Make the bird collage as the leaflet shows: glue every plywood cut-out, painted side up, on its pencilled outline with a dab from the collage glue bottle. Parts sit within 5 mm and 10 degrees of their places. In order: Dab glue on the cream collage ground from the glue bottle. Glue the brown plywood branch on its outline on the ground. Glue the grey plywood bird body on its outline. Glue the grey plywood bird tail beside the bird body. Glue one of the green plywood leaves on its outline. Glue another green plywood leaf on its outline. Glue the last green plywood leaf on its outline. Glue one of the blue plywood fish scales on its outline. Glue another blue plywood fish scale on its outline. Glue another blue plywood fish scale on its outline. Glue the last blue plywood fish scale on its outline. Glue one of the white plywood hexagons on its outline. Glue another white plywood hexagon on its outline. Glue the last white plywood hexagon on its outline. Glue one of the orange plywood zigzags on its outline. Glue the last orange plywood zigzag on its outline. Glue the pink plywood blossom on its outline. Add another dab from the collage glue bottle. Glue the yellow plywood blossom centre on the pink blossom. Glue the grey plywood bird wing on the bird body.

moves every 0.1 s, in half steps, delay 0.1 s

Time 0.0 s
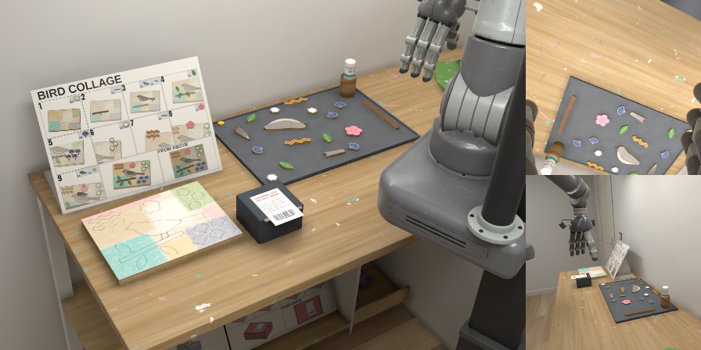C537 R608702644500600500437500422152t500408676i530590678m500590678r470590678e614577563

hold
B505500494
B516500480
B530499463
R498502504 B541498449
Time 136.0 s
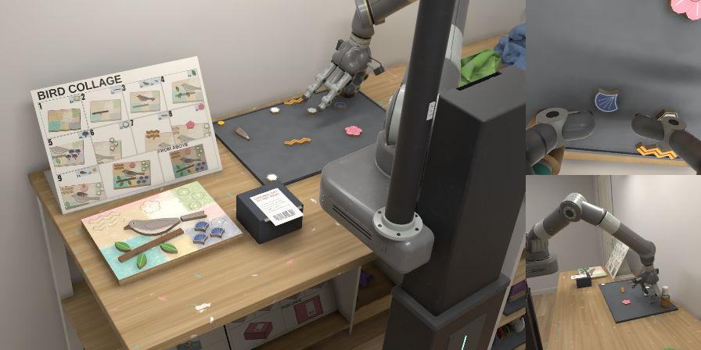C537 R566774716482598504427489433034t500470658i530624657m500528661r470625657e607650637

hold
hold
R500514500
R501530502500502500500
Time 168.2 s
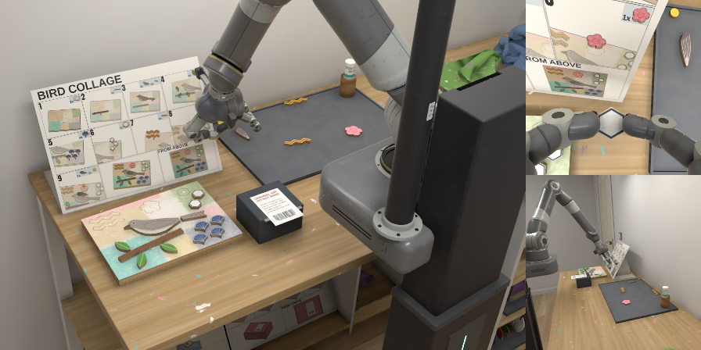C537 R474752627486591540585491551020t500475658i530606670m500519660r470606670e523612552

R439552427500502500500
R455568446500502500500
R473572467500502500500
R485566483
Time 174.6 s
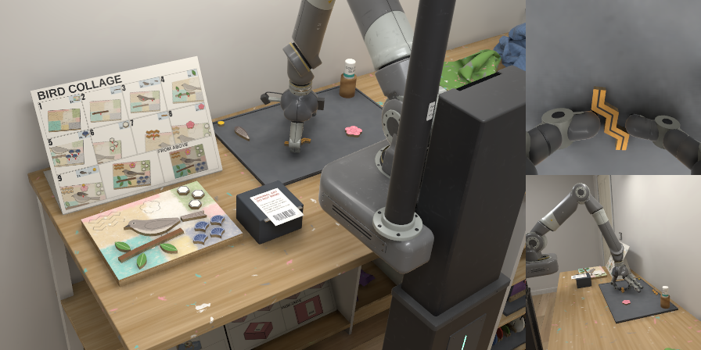C537 R532783669501600510516490598023t500475658i530623658m500522660r470624658e546627618

Rt500505500
Rm500495500
Rt500504500m500495500
Rm500496500
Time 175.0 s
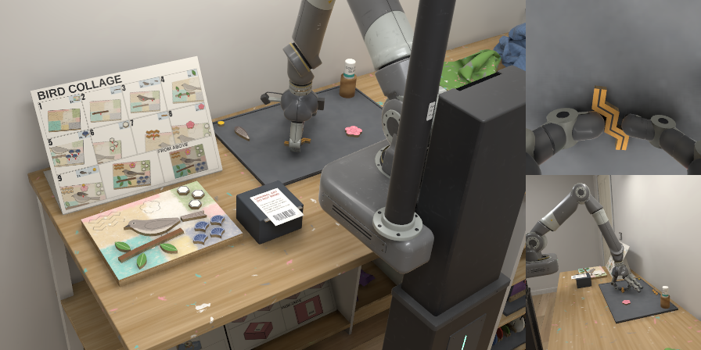C537 R532783669501600510516490598015t500480658i530622659m500518660r470624657e546627618

Rt500503500m500495500
Rt500503500m500495500
Rt500504500
Rt500499500m500500501
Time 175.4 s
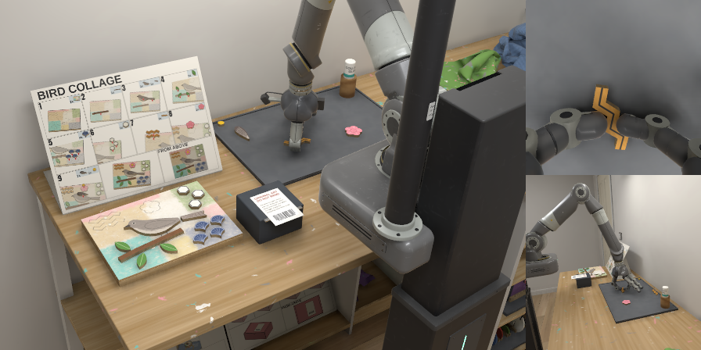C537 R532783669501600510516490598007t500482658i530622659m500513660r470624657e546627618

Rt500501499i500501499m500498499r500498502
Rt500502498i500497503m500496497r500493506
R500502500i500494505
R500494500t500503499i500493506m500495498r500492506
R500482500i500493505r500492506
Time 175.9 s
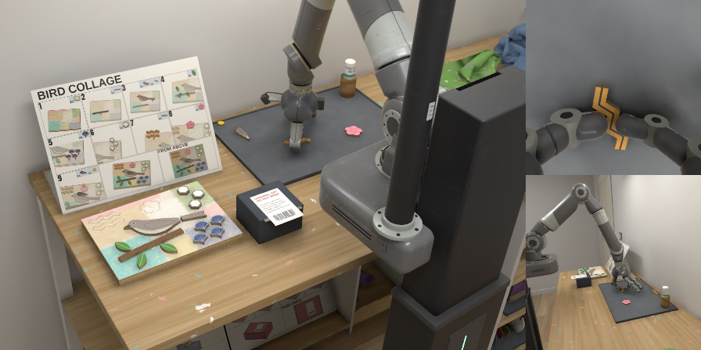C537 R532783669501600510516490598006t500482658i530619662m500512659r470620661e546627618

R502466499500494500500i500494504r500492506
R500454496500482500500m500496499r500492505
R499444487500470500500i500503498m500497499r500492505
R498436473500462500500m500497498
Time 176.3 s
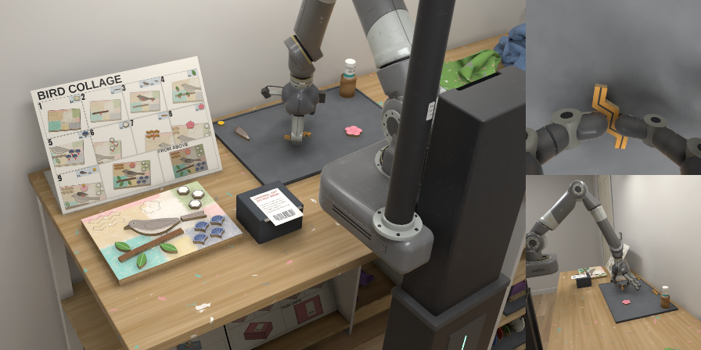C537 R532776668501599510509490599006t500482658i530607671m500512660r470611668e549622614

R494436452500454500500t500503498i500506496m500496498r500495503
R490446426499448498500i500502498r500496502
R486462405499442498500i500499500r500496502
R480482388497436499500r500497502
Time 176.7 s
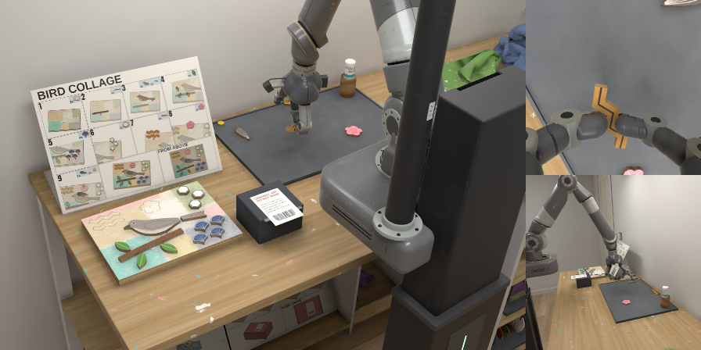C537 R530763658497599510474489596006t500483658i530612667m500512660r470604672e557611603

R470494382497434499500i500495503
R452500388497432499500i500493504r500498501
R432502397497432499500
R416502406498432501500i500495503
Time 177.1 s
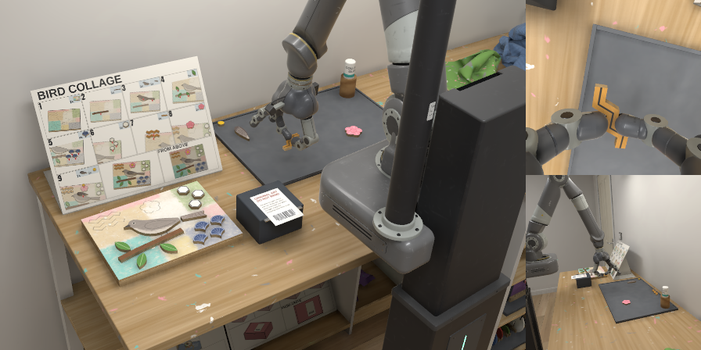C537 R523760632493599508430490571006t500483658i530608670m500512660r470601673e560604593

R406500417498432501500i500495503
R399500424499432498500
R393502432499434498500
R388502437498434501500
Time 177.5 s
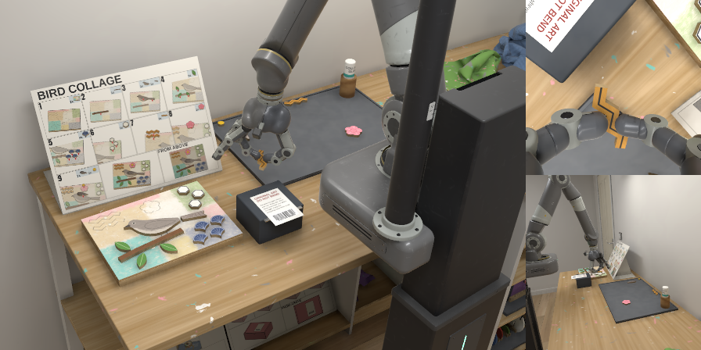C537 R503760613491600503404491525006t500483658i530601673m500512660r470600674e553605590

R387500443498432501500
R386500448498432501500
R384500449498432501500
R383500452498432501500
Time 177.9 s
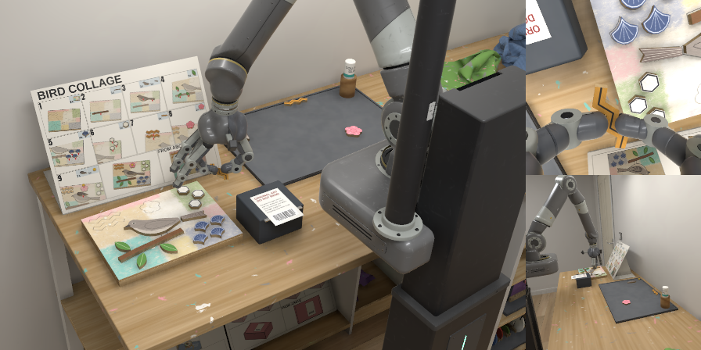C537 R477760600492600498404491472006t500483658i530600674m500512660r470600674e541612594

R383500455499434503500
R383500455499432503500
R385500454499432503500
R383502455501432502500
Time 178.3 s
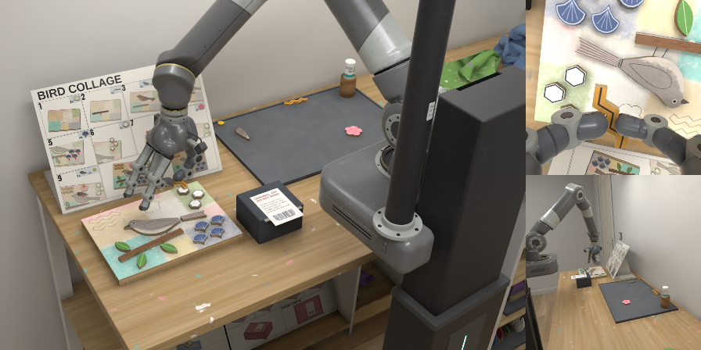C537 R451760589494600493432491427006t500483658i530600674m500512660r470600674e527624599

R389510458501436502500
R400522460500440500500
R420538469501446502500
R445552480499454503500
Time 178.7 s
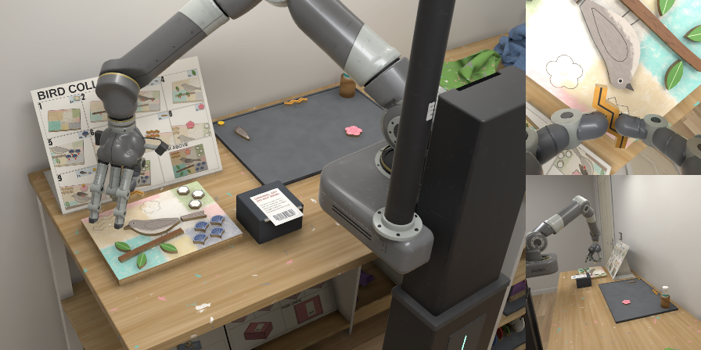C537 R427763579499600491476491403006t500483658i530600674m500512660r470600674e510642598

R469552488499464503500
R487544494499474503500
R497530499501484502500
hold
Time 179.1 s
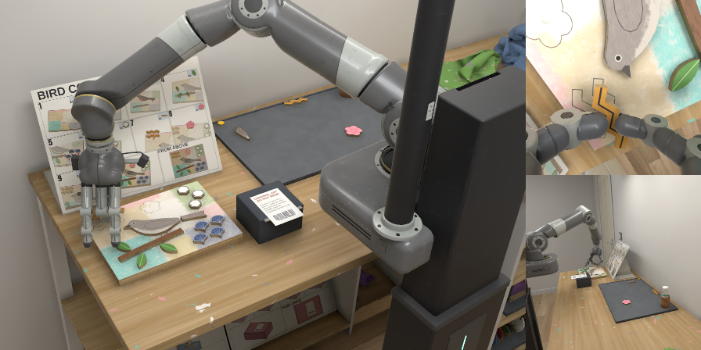C537 R418774576501599490505490401006t500483658i530600674m500512660r470600674e502655596

Ri500500499
R500498500499500503500t500502499i500503498m500498499r500504498
R500500500i500506496r500506497
Ri500508496r500508496
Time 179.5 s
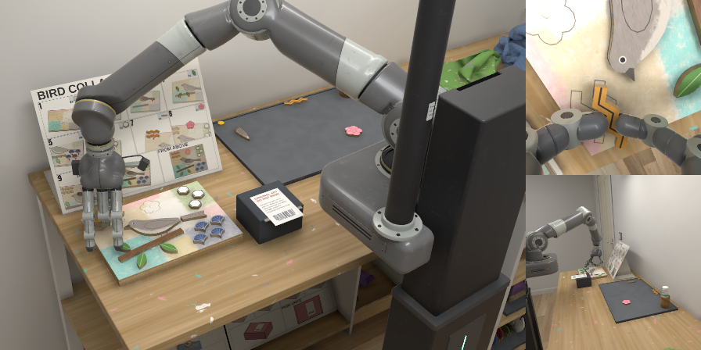C537 R418775576501600490508490401006t500483658i530600674m500512660r470600673e501656597

Ri500507496r500506496
R500504500500498500500
R500514500500496500500
R500520500502496499500
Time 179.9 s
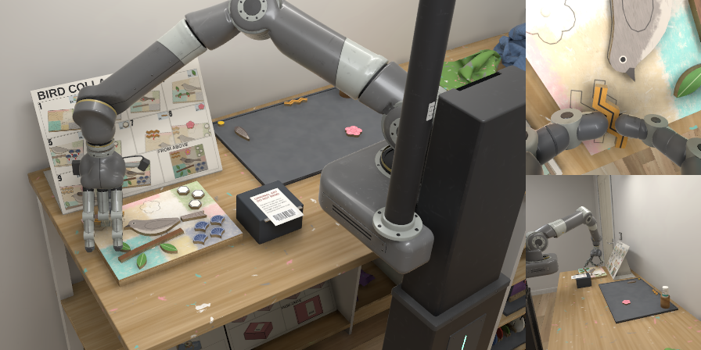C537 R418776576500600490509490401006t500483658i530609669m500512660r470608669e501656597

R500516500i500501499r500502499
R502508499e500510507
Re502506508
R501500502
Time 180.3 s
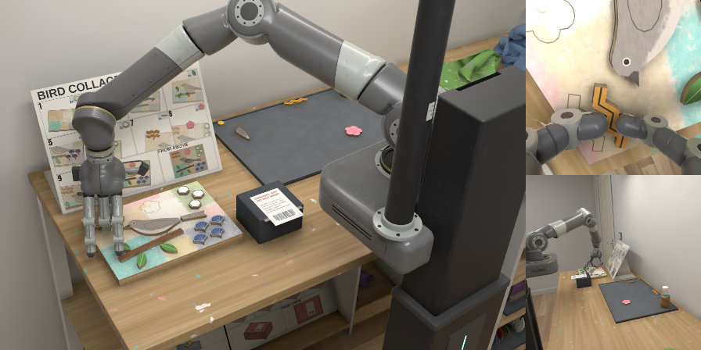C537 R418779576501600491511491401006t500483658i530610668m500512660r470610668e500659597

hold
R500500500
Rt500501499m500499499
R500502500t500500501m500499500
Rt500498500m500502500
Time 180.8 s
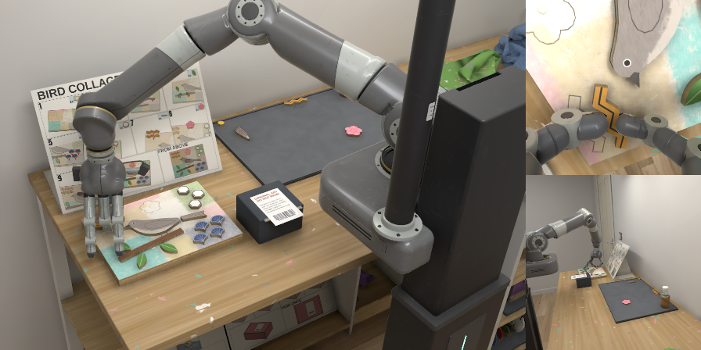C537 R418779576501600491511491401006t500483658i530610668m500512660r470610668e501659597

Rt500497500m500503500
Rt500497500
hold
Rt500499500m500501500
R500488500t500495500i500504497m500508500r500505497
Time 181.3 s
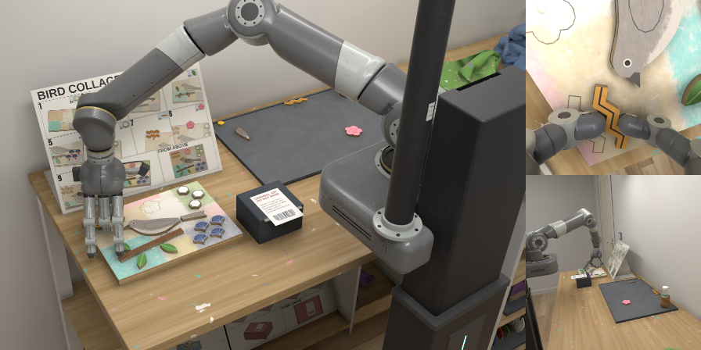C537 R418779576501600491511491401011t500480658i530610668m500515660r470610668e500659597

R501468502500502500500i500510493r500509494
R515450509499506503500i500511492m500506500r500511492
R540440523499510503500i500509494r500508493
R565450540499514503500i500506495r500506495
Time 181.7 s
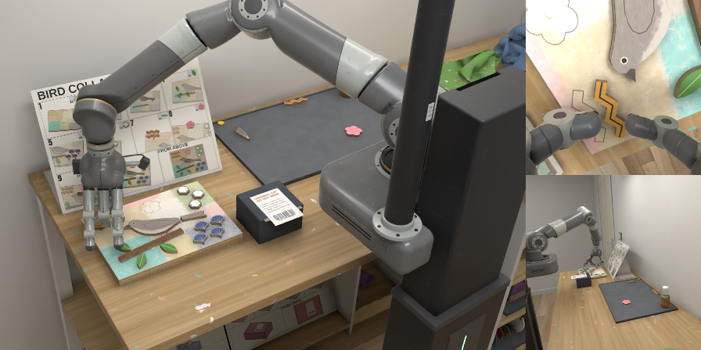C537 R419773576500600491508491401022t500476658i530618662m500522660r470618662e503654598

R589476553499516503500
R603494561498518501500i500502498r500502498
R605498564498518501500
R605498564499518503500
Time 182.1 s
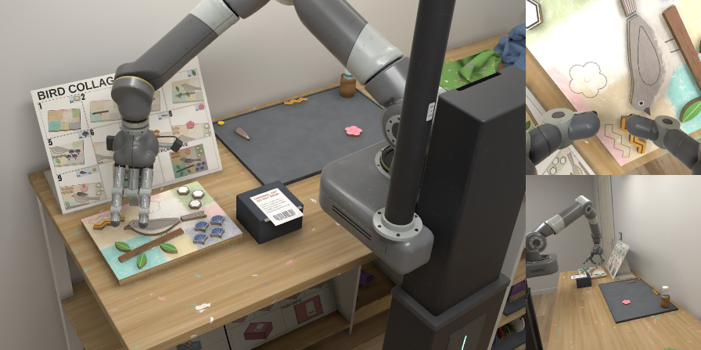C537 R438767588496600491497491400023t500475658i530624658m500522660r470625657e519639606

R605500564499516503500
R605500567499516503500r500503497
R603500568499518503500r500503497
R601500572501518502500r500503497
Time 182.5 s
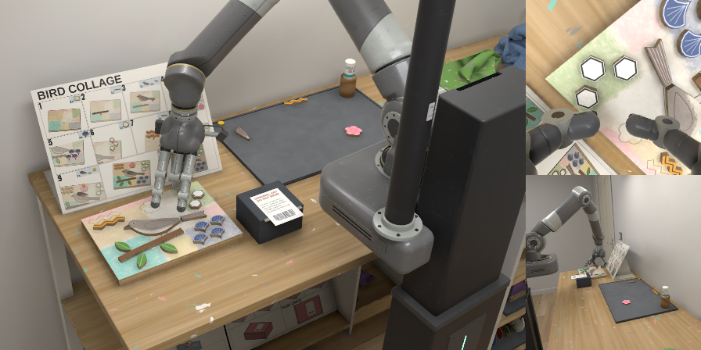C537 R461766602492599492484490402024t500475658i530624657m500522660r470620661e537628613

R597500577501518502500r500503497
R592500580501518502500r500503497
R587500585501518502500r500503497
R583500590499516503500
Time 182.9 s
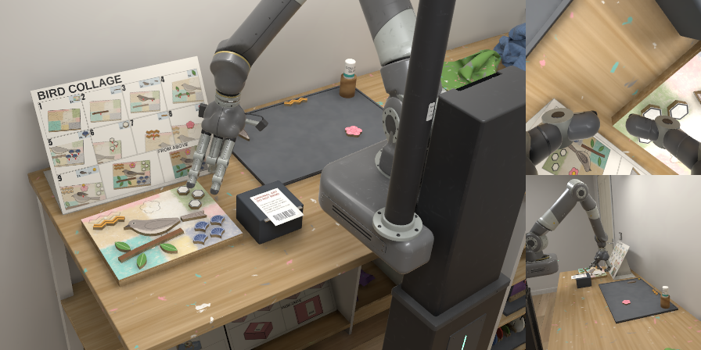C537 R483766619488599494470491405024t500475658i530624657m500522660r470617663e554622616

R578500595499516503500
R573500599501518502500
R566500603502518503500r500506495e561514523
R561500606504518502500e558520525
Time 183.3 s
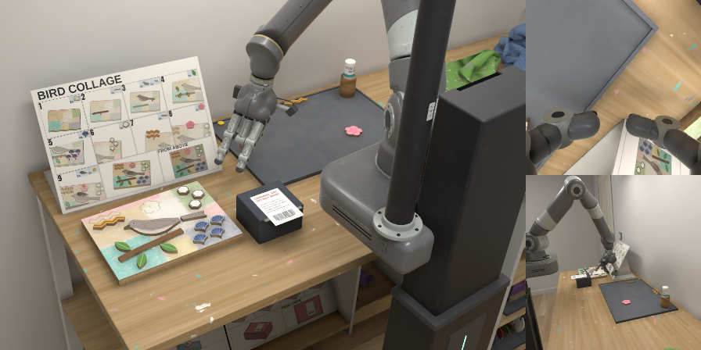C537 R500766641485599496458490410024t500475658i530624657m500522660r470615665e570622621

R557500611503518501500e551524525
R548500612502518503500r500505496e541528524
R542500613502518503500r500505496e534530524
R539500617504518502500r500505496e527536528
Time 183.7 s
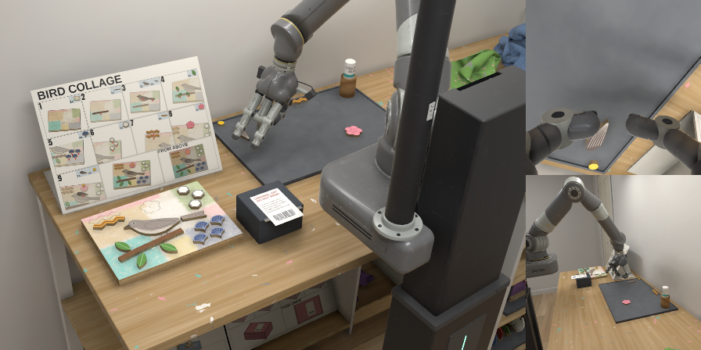C537 R513766665482598499446489416024t500475658i530624657m500522660r470619662e582628627

R535500617504518502500r500504496
R532500617504518502500r500503497
R532500617504518502500
R531500615504518502500
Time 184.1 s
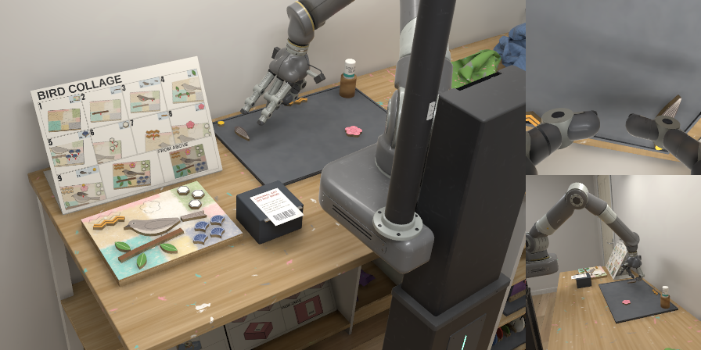C537 R521766692481598503435489425024t500475658i530624657m500522660r470623658e587637633

R530500613504518502500
R526506599504516502500
R523516582506512501500
R515524559506510501500
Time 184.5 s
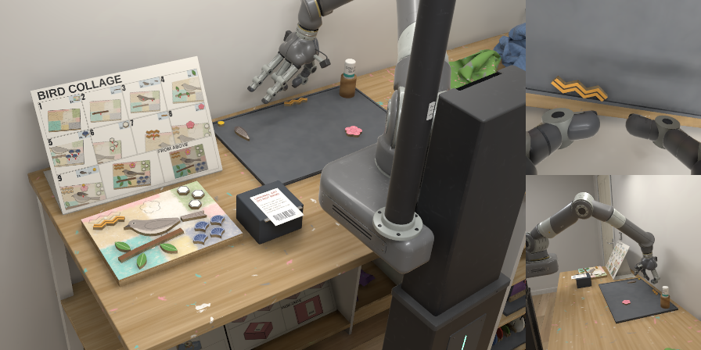C537 R527767716479598507426489434024t500475658i530624657m500522660r470624657e588649640

R507530534503508501500
R501526513503506501500
R499514503
hold
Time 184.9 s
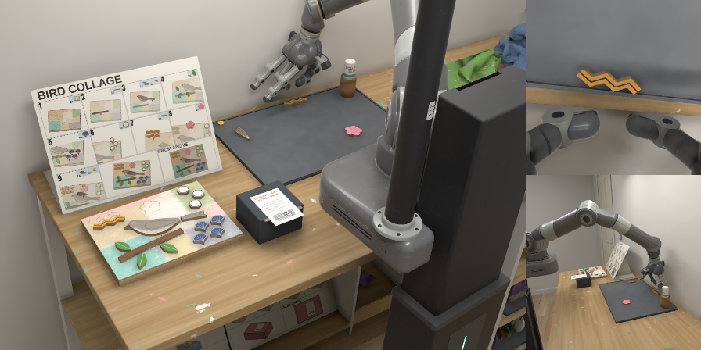C537 R530773725479597509422489438024t500475658i530624657m500522660r470624657e586657643

hold
hold
R502514499
R502530499
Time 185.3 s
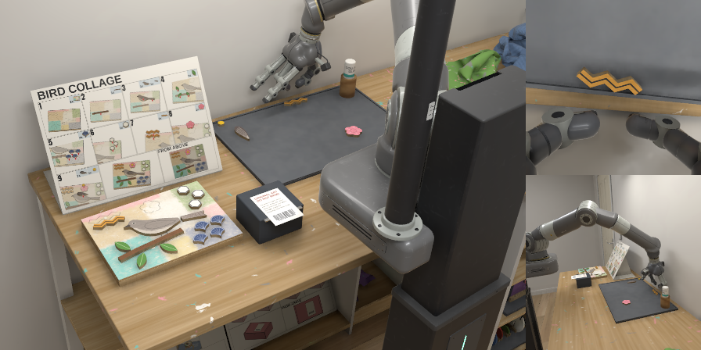C537 R530773725479597510422490438024t500475658i530624657m500522660r470624657e586657643

R500534500
R500528500
R502522499
R502518499
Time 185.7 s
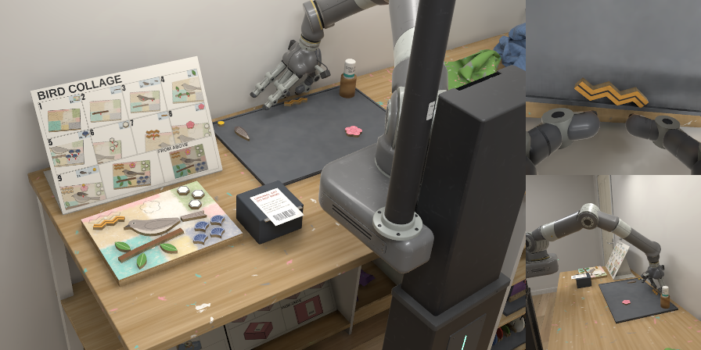C537 R530780725479597510422490438024t500475658i530624657m500522660r470624657e586661645

R502510496
R506502491
R510504486
R512504485500502500500
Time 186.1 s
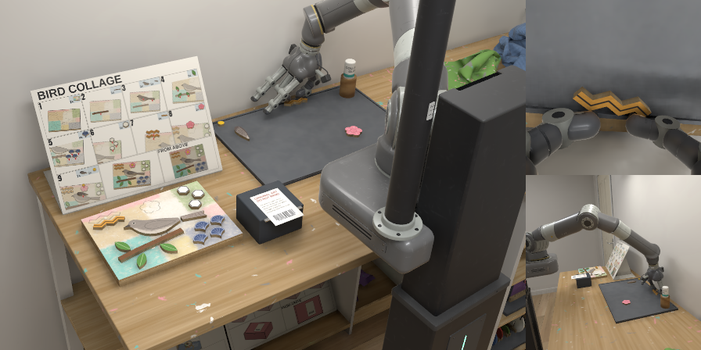C537 R531782724479597511422490438023t500475658i530624657m500522660r470624657e586661645

R513504483500512500500
R512504481500522500500
R512504478500528500500m500501501
R512504474500532500500
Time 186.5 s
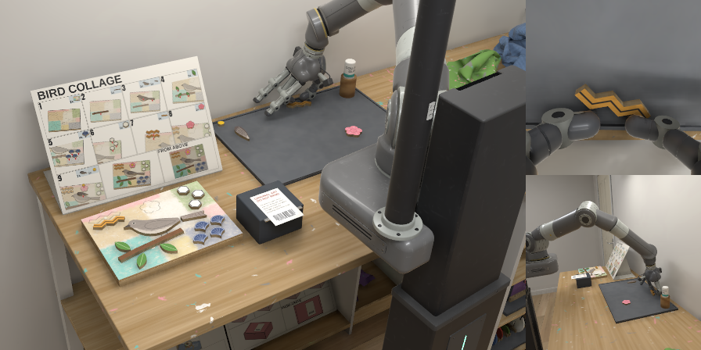C537 R533782721480597513417490446023t500475658i530624657m500521659r470624657e588657643

R511504472499534498500m500502502
R508502471499534498500
R505502474500532500500
R506504475500530500500
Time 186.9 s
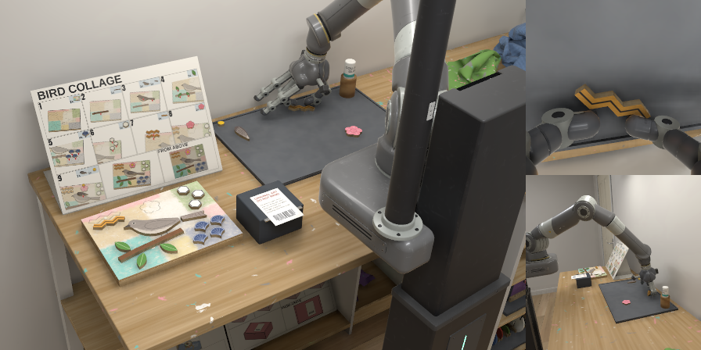C537 R536782716484597517405490469023t500475658i530624657m500521659r470624657e584649640

R504504476499528498500m500502502
R501502478499524498500m500502502
R498492485m500502502
R499484491497500499500
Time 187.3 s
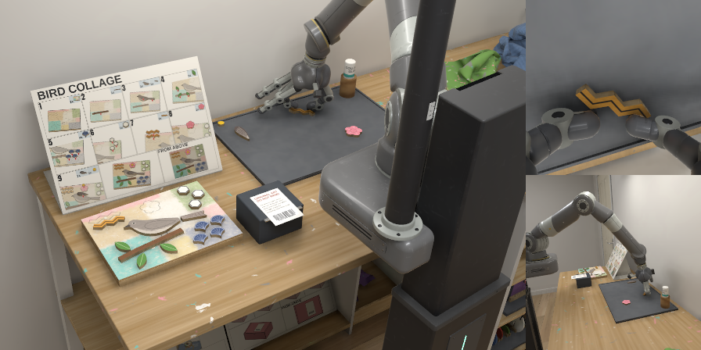C537 R537782712488597520401490490023t500475658i530624657m500522660r470624657e579644638

R500482500497488499500
R499486503494476499500m500499499
R501488502490468499500
R500486500490462499500
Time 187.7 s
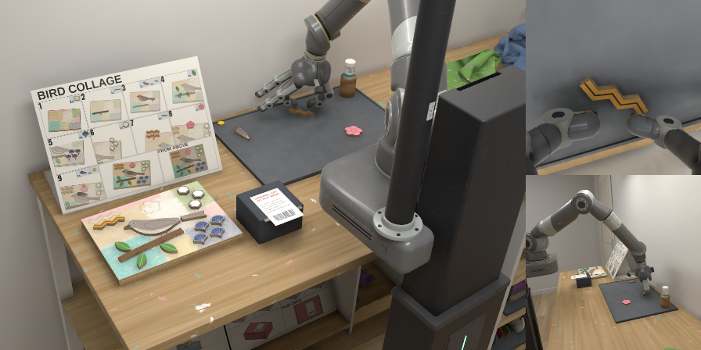C537 R537779711487598517402490482025t500475658i530624657m500524661r470624657e581643637

R502484499490456499500
R501484497489450497500
R500484496488448496500
R498488492489450493500
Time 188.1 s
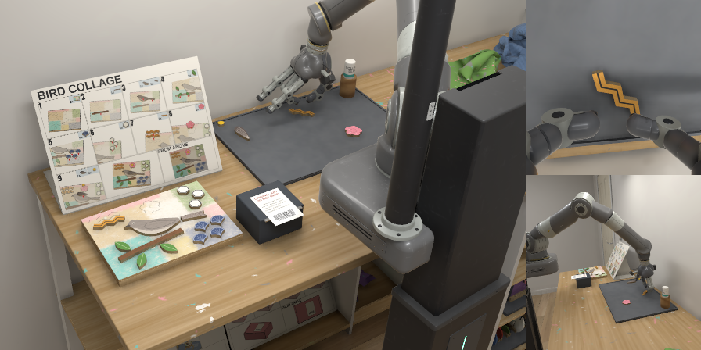C537 R537775710485599504414489451024t500475658i530624657m500523661r470624657e588648639

R498494489491456494500
R497500488492464495500
R498500489492472495500
R499500494495480496500
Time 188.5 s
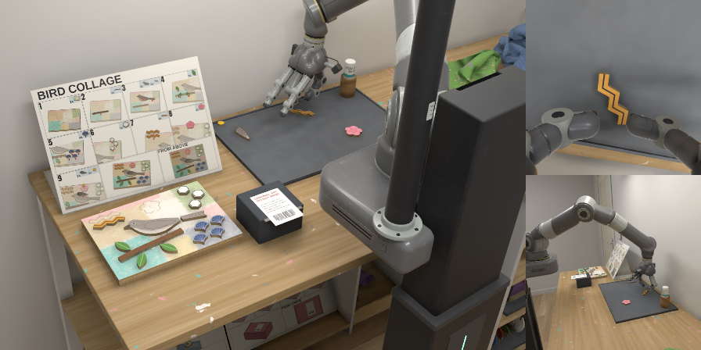C537 R537774707490599493435488425024t500475658i530624657m500523661r470624657e587652641

R500500496498490497500
hold
R500500500
hold
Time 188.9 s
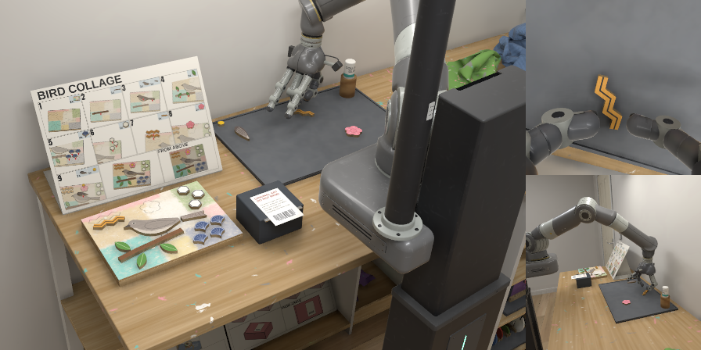C537 R537774706493599489442487419024t500475658i530624657m500523661r470624657e585653642

R498502501500502500500
R498510501500510500500
R498522501500518500500
R497530499501516502500e507518507
